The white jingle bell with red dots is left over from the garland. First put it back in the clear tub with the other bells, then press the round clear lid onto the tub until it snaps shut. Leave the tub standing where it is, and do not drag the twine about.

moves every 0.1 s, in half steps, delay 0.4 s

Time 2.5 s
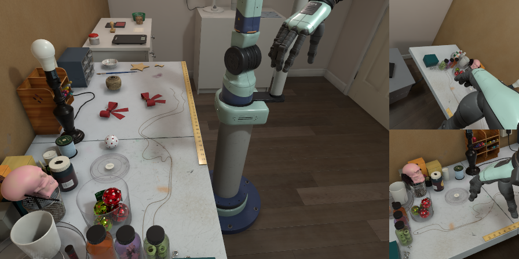C538 R568561399499600491421494439096t515488623i521606624m504606625r487607622l472604602e554509512

hold
Rm500498500
Ri498500500m500481499r500489501l500498501
Ri496500500m500456485r500458494l502476507
Ri495500500m502446462r502437467l506446496
Rm502461457r503451448l507440468
Ri498500500m502484471l505464455
Rl501491466
Rm500499494l500501485
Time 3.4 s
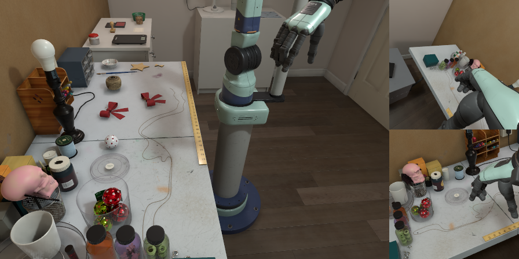C538 R568561399499600491421494439079t515488623i517606624m504559607r488560612l474574609e554509512

Rt500501500i500499500m500500495r500501495l500501494
R491504504500502500500t500512501i500489501
R475512506499504502500t500515501i500487501
R450524514497508501500t500507501i500492501
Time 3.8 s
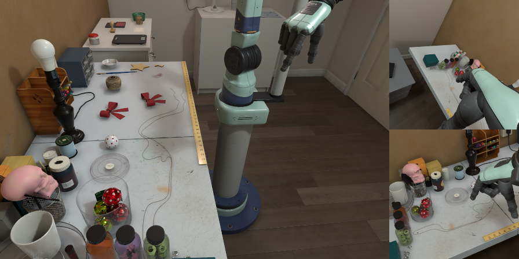C538 R568561399499600491421494439072t515488623i515605624m506543578r490539570l479539562e554509512

R427538521495514501500t500503500
R404548528495518501500t500506501i500493501r500500499
R389556534493520503500t500501500i499500500r500501500
R381560536493522503500t500508500i500492500m500500499r500500499l500500499
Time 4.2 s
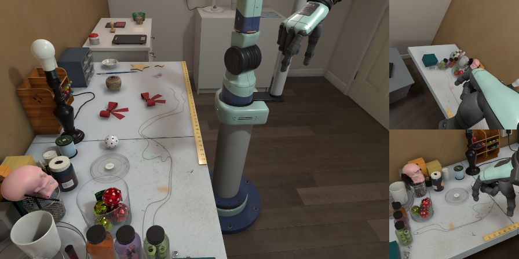C538 R565563400498600491420493441053t515501624i515593625m506544574r490540566l479539559e553509514

R378562536493522503500t500499500i500501500m501500500r500500501l501500500
R377562538493522503500t500507500i501493500m500500499r500500499l500500499e484506535
R375562537493522503500t500497499i500503499m500500501r500500501l500500501e487506529
R377562538493522503500
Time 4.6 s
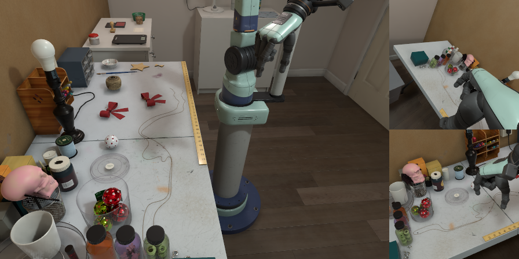C538 R549571405496599488414491449047t515504625i515589626m506544574r490540566l479539559e550509520

R378564536493524503500t500496500
R377564538493524503500
R378564536493522503500
R377564538493522503500
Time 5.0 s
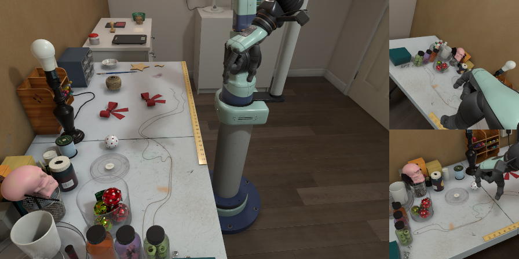C538 R530580411493599485409488460046t515505624i515588625m506543574r490540566l479539560e548510525

R375562537493522503500
R375562537492524505500
R375562537492524505500
R378562536492524505500
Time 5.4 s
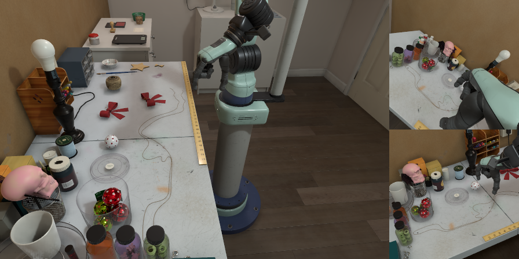C538 R511590417490598483405485472048t515503625i515590625m506544575r490540567l479539560e550510525

R378562536493522503500
R378562536493522503500
R377564538493522503500
R375564537492522505500e517508366
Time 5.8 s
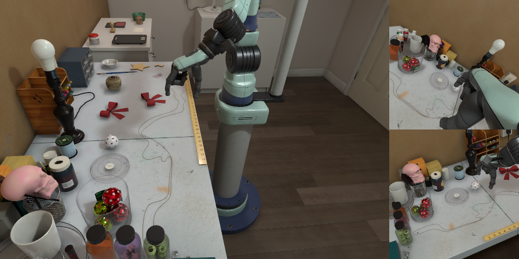C538 R491600423486597480403483485048t515504625i515590625m506544575r490540567l479539560e555509518

R375562537492524505500e512518348
R376562535492524505500e505532335
R377562534493524503500e496546325
R387562528493520503500e493562321
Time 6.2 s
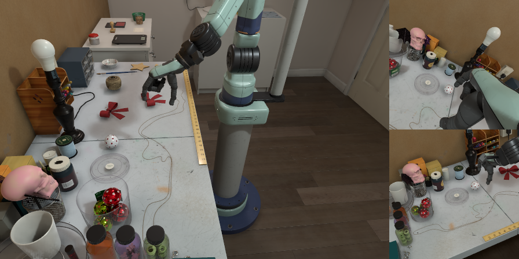C538 R474609428483596479402481496048t515504625i515590625m506544575r490540567l479539560e557509507

R403562521493518503500e500580318
R419560514493516503500
R430564507496516502500e517630308
R438574498495516504500e509648319
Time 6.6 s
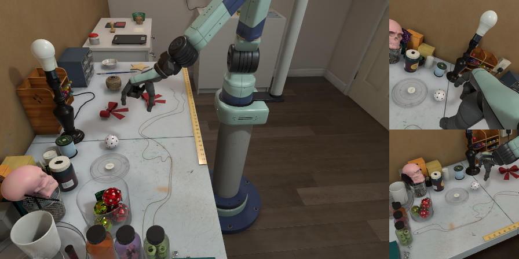C538 R452620435478595478403480510048t515504625i515590625m506544575r490540567l479539560e557515475

R446576493495516504500e494636359
R460572490495514504500e489616393
R473552491e492580432
R487530495e496546465
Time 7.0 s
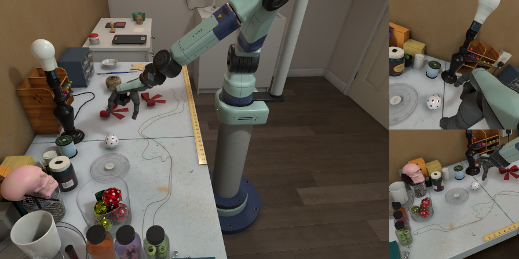C538 R440630437475594477404479519048t515504625i515590625m506544575r490540567l479539560e557532446

Re498520485
hold
hold
hold
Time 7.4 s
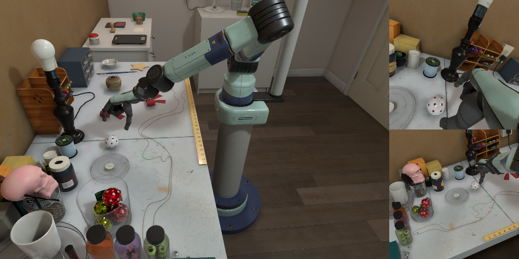C538 R435639436472593477406478525048t515504625i515590625m506544575r490540567l479539560e556545434

R497514493e498518487
R495528490e498536476
R490544482e495556462
R488554481e492568458
R485558482e492572458
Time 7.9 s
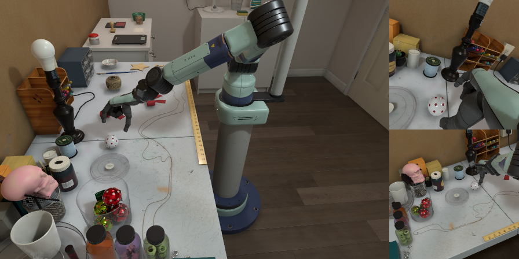C538 R435641435472593477406478526048t515504625i515590625m506544575r490540567l479539560e556548432

R484556484e490572462
R485550486e491564469
R488542488e491554476
R492530493e493536484
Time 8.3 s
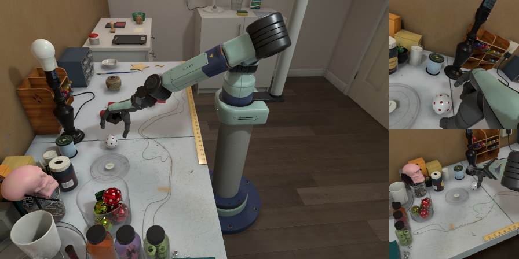C538 R433647433472593477406478526048t515504625i515590625m506544575r490540567l479539560e555555427

Re498520492
hold
hold
hold
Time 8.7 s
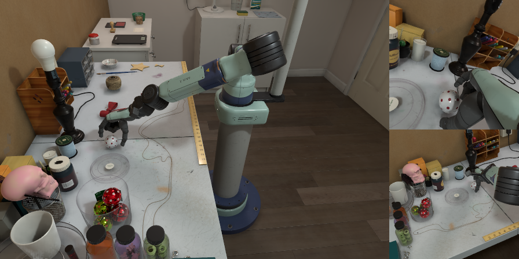C538 R431655431472593477406478526048t515504625i515590625m506544575r490540567l479539560e553566421

Rt500504500i500492501
Rt500511500i500486501
Ri500488500
Rt500510500i500489500
Rt500509500i500488500
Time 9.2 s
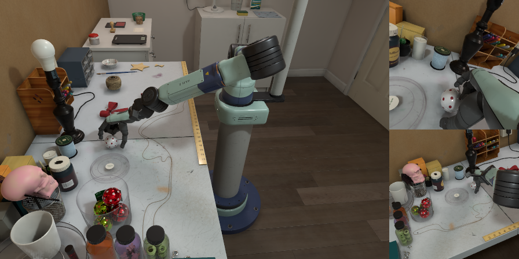C538 R431656430472593477406478526048t515504625i515590625m506544575r490540567l479539560e553567421

Rt500500499i500497499r500500499
Rt500505499i501492498m500500498r500500498l500500498
Rt501512498i502488497m500500497r500500497l501500497
R500498500t501514499i502488498m500500497r500500497
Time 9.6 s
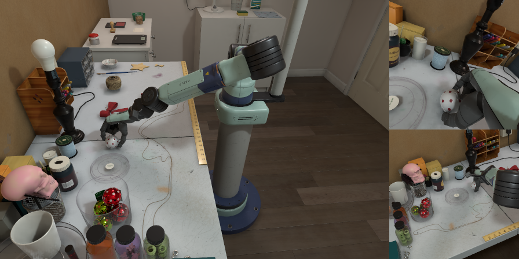C538 R431656430472593477406478526031t515514625i515576626m506544575r490540567l479539560e553567421

R499482497t501516498i501485497m500500497r500500497l501501497e498476511
R502464492t501516498m500500497r500500497e493444526
R504440477499500497500m500500497r500500497l500500498e481388559
R510424460m500500497r500500497l500500498
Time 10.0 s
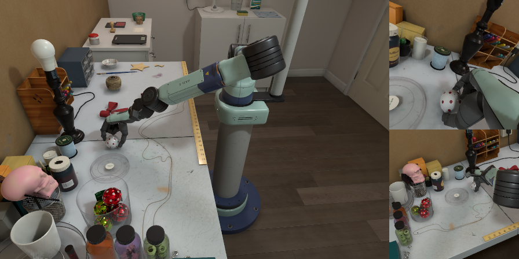C538 R431656430472593477406478526031t515513624i515574625m506544573r490540565l479539558e553567421

R513408436500498496500e429306649
R518398420m500500497r500501497l500501498e418314672
R521390407500496496500e424350666
R525386403500496496500m500500497l500501498
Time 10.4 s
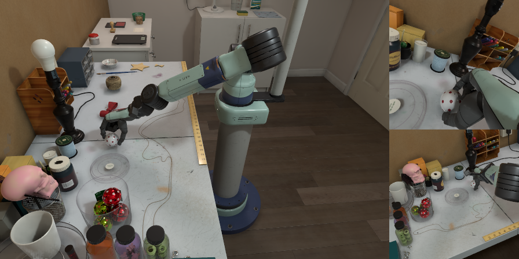C538 R431651429473593477406479526030t515514624i514574625m506544568r490540560l479540555e551554428

R526394399500496493500m500501498r499501499
R527404393
R528422384500496493500
R530436376501496494500t500516498m500501499r500501499l500501499
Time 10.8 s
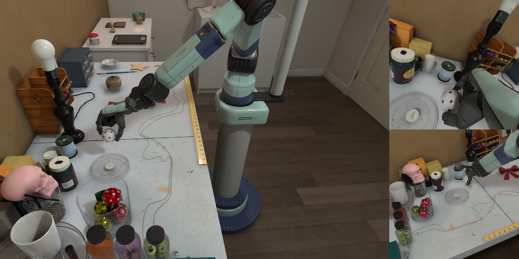C538 R434636416475594477405480525030t515514624i514574625m506544565r491541557l479541552e540529452

R530456369500496493500
R530472364500496493500
R529488361500498493500
R529496359500498493500
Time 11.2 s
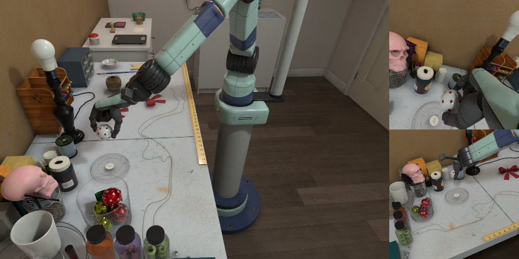C538 R437622402477595476404483523030t515514624i514574625m506545563r490541557l478541551e537525459

R529500359499496495500
R528502360499496495500
R527510369500496496500
R524520382500498496500
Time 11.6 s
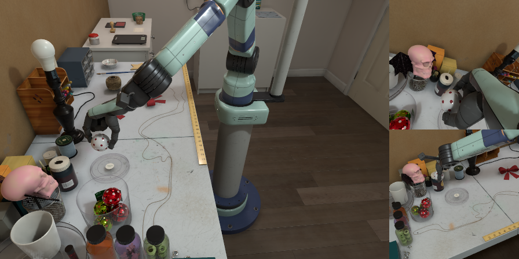C538 R441616381481595476403487522031t515514624i514574625m506545563r490542556l478542551e534529455

R519532414500498496500
R511540446
R504532474
R502520489
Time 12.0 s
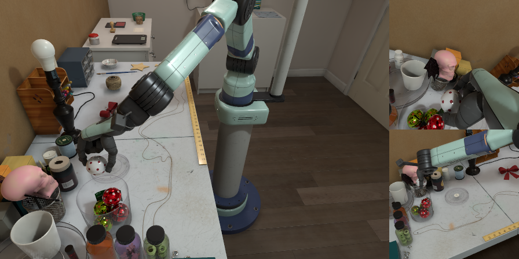C538 R446617356485596476403490520031t515514624i514574625m506545563r490542556l478542551e530542441

hold
hold
hold
hold
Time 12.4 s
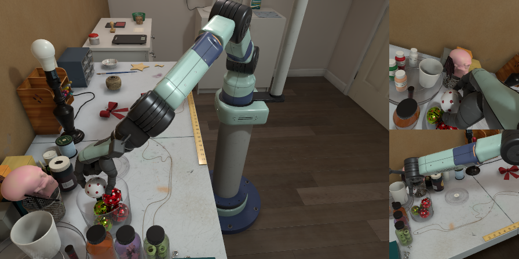C538 R448622347487596476402491519031t515514624i514574625m506545563r490542556l478542551e528549436

R499518502
R500536500
R500558500
R500566500
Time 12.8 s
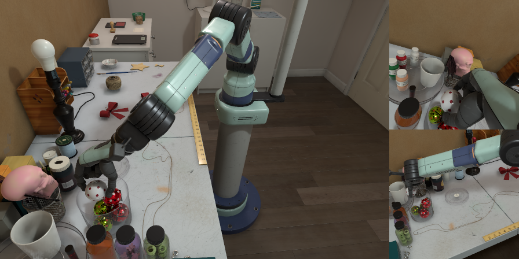C538 R448623347487596476402491519031t515514624i514574625m506545563r490542556l478542551e528549436

R500570500
R500572500
R502564501
R502552501
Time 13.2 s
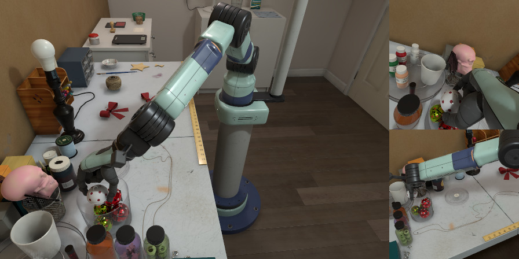C538 R448630347487596476402491519031t515514624i514574625m506545563r490542556l478542551e528551435

R502534501
R500516500
hold
hold
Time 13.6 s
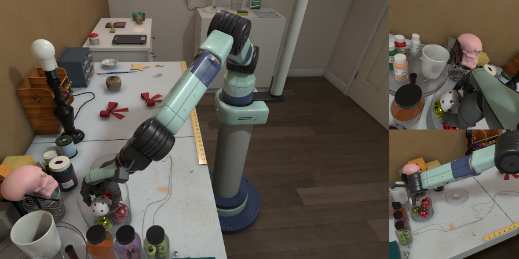C538 R448639347487596476402492519031t515514624i514574625m506545563r490542556l478542551e528555432

hold
Rt500508499i501492499
Rt499500500i500499500
Rt500498500i500502500
Rt500496500i500504500
Ri500504500
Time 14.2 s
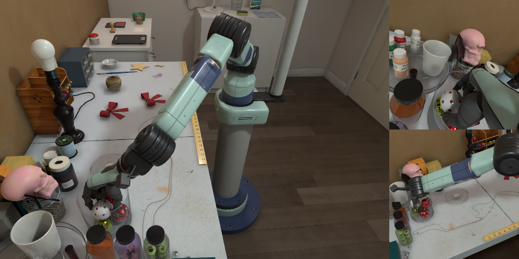C538 R448642347487596476402491519031t515514624i514574625m506545563r490542556l478542551e528556431

Ri500504500m500500501
Rt500501500i500504500m500499505r500498503l500499501
Rt501502500m500499506r500498506l501498505
Ri501501500m500500506l501497505
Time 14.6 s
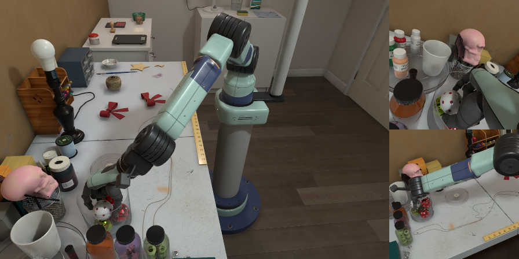C538 R448642347487596476402491519037t514510624i514578625m506545563r490542556l478542551e528556431

Rm500499505l501499505
Rt500501500m500499504r500500502l500499504
Rm500499503r500500502l500500503
Rr500500502
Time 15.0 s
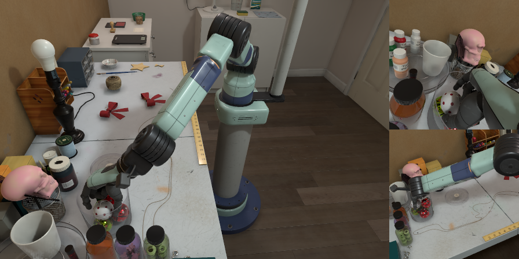C538 R448642347487596476402491519037t515511624i515581625m506545569r490540561l479540555e528556431

Rr500500502
Rm500500501r500500502
R500490500
R500472500l500500501
R500448500
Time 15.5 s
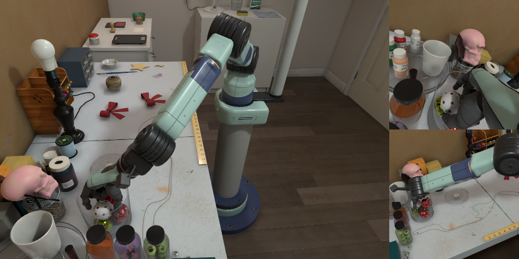C538 R448642347487596476402491519036t515511624i515581625m506543573r490540565l478539559e528556431

R500428500
R499410506501498498500
R495398516505492499500e490450540
R489404542509488496500
R479426578512486496500
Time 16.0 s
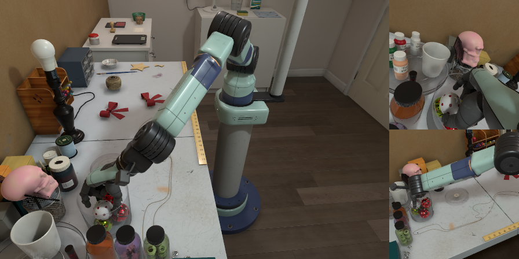C538 R448638347487596476402491519036t515511624i515581625m506543574r490540566l478539560e528554433

R471456611512484496500
R467478632514482497500
R467492641515482495500
R466498643515482495500
